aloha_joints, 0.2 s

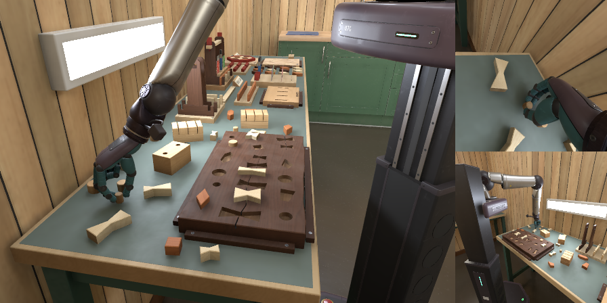R joints 58 91 34 77 9 -7 -73, 563 -243 22, 0 0 -100, 100 0 0, 13, tips 15 33 124, 23 62 125, 6 60 125, -10 40 66, -22 39 59. Torso joints 956. Base. Camera 583 432 429, -36 -83 -43, -92 40 -1
[1.006, 1.591, 0.591, 1.337, 0.150, -0.115, -1.271, 0.14, 0.015, 0.033, 0.124, 0.023, 0.062, 0.125, 0.006, 0.060, 0.125, -0.010, 0.040, 0.066, -0.022, 0.039, 0.059, 0.956, 0.000, 0.000, 0.000]

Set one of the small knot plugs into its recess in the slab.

[1.006, 1.591, 0.590, 1.337, 0.150, -0.115, -1.271, 0.00, 0.016, 0.044, 0.120, 0.023, 0.057, 0.123, 0.006, 0.056, 0.122, -0.010, 0.040, 0.063, -0.021, 0.039, 0.056, 0.956, 0.000, 0.000, 0.000]
